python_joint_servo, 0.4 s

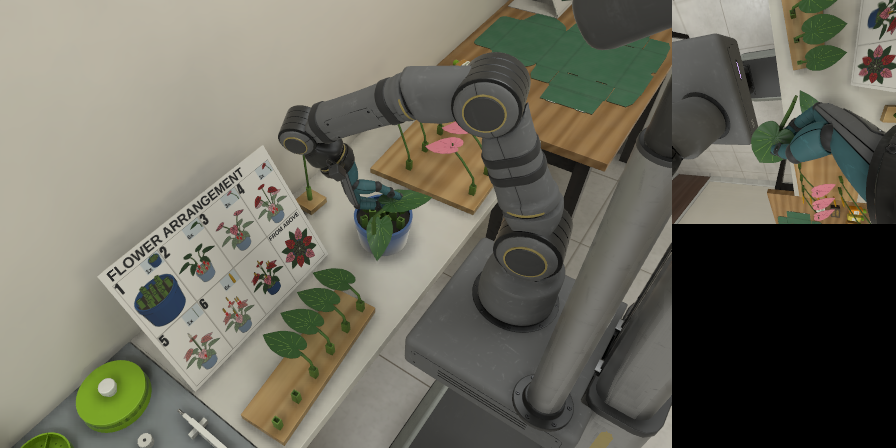R joints -11 15 4 104 -14 97 -17, 304 22 288, -78 -57 -26, 22 14 -97, 0, tips 13 34 104, 16 44 104, 3 44 104. Torso joints 576. Base. Camera -72 602 980, 45 -50 -74, -79 -61 -7
arm.servo_j([-0.199, 0.265, 0.078, 1.814, -0.242, 1.691, -0.296])
arm.gripper.move(0.000)
arm.move_thumb(0.013, 0.034, 0.104)
arm.move_index(0.016, 0.044, 0.104)
arm.move_middle(0.003, 0.044, 0.104)
torso.move(0.576)
base.move(0.000, 0.000, 0.000)

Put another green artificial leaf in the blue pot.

arm.servo_j([0.059, 0.342, -0.135, 1.797, -0.076, 1.649, -0.186])
arm.move_thumb(0.013, 0.042, 0.102)
arm.move_index(0.016, 0.038, 0.102)
arm.move_middle(0.004, 0.042, 0.102)
